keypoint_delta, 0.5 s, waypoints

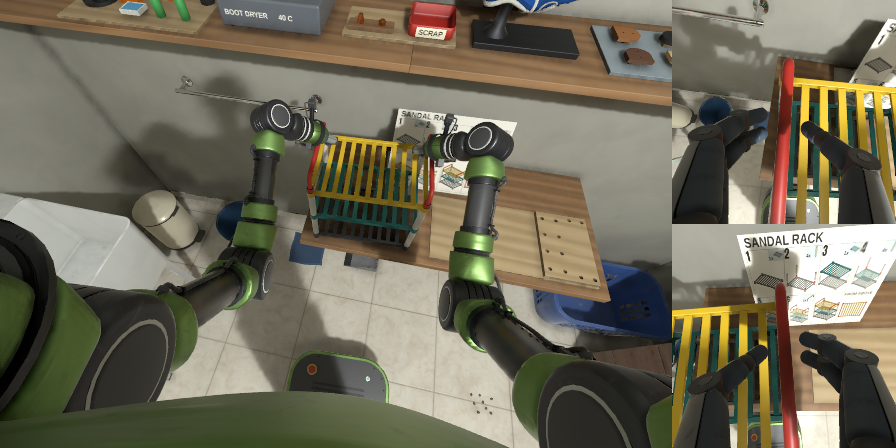R 278 633 587, 11 81 58, 99 -2 -16, 35, tips 0 -27 145, 12 25 146, -12 25 146. L -53 633 640, 10 81 57, 99 -1 -16, 36, tips 0 27 145, 12 -26 146, -12 -25 146. Base. Camera 984, 0 87 49, 100 0 0

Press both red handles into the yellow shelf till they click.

R507544530501446555510448553t500500500i500501500m500500500 L506544532511446553502445554t500500500i500499500m500500500 B500500500
